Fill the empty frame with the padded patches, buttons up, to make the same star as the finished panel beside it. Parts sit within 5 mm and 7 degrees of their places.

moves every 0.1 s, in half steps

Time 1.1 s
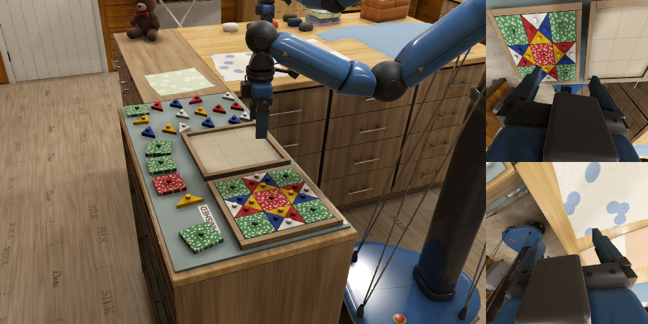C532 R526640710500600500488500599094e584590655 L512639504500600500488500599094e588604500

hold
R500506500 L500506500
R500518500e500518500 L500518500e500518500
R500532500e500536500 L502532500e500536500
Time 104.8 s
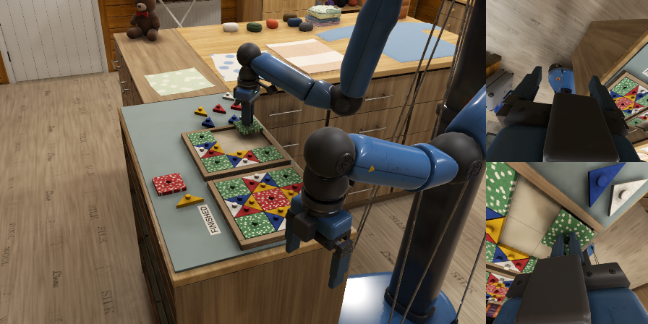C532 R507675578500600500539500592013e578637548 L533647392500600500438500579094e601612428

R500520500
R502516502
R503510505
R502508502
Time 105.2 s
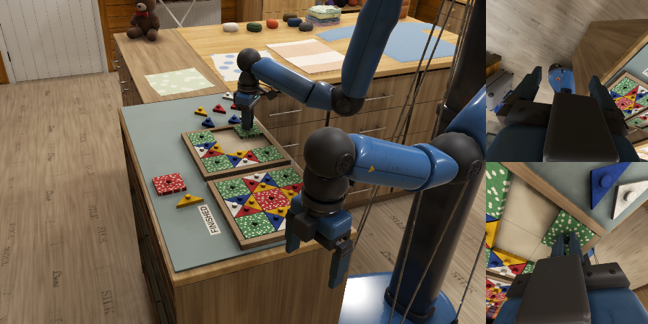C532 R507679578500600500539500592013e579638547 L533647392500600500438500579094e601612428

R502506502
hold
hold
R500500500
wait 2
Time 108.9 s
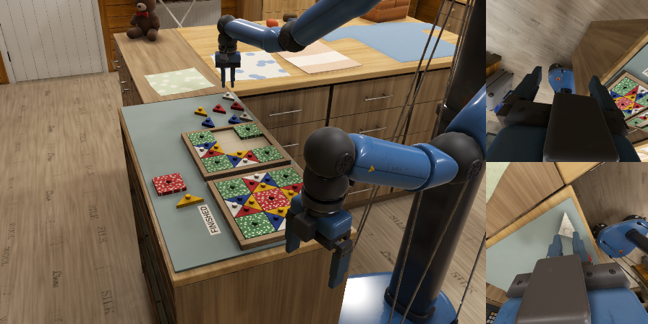C532 R489673653500600500600500504024e542605594 L533647392500600500438500579094e601612428

R500516500
R500534500500498500500
R500536498
R498530500
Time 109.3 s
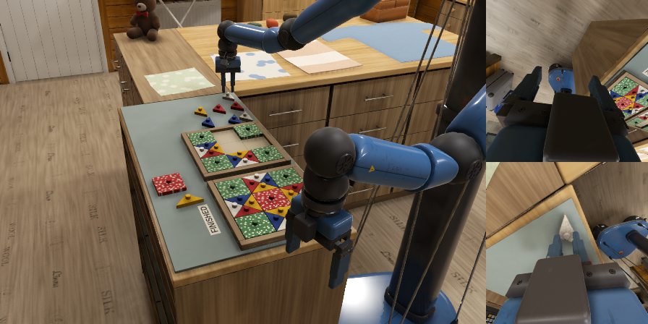C532 R489679652500600500600500505024e542604595 L533647392500600500438500579094e601612428

R498520502500500502500
R500510500
hold
hold
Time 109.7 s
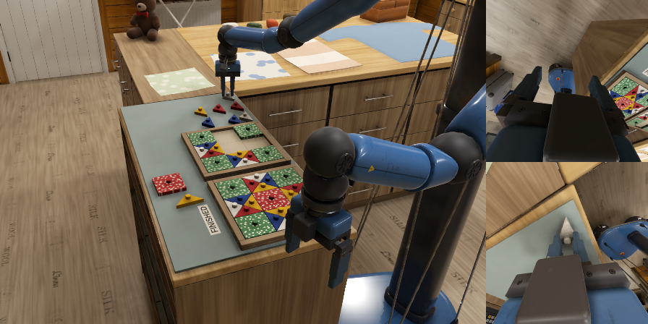C532 R488682652500600500600500505024e541603596 L533647392500600500438500579094e601612428

hold
hold
R500500500500500500477
hold
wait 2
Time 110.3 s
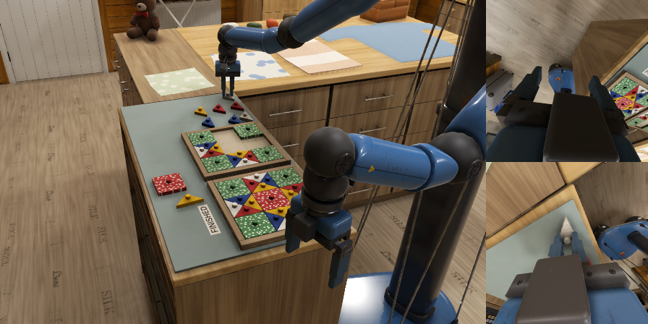C532 R488682652500600500600500505014e541603595 L533647392500600500438500579094e601612428

hold
hold
R500490500
R500472500
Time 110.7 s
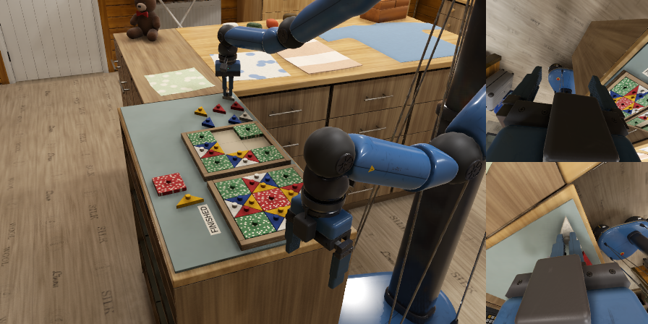C532 R488681652500600500600500505012e541603595 L533647392500600500438500579094e601612428

R501460494500496500500
R500460486500490500500
R501470460500476500500
R500482425500454500500
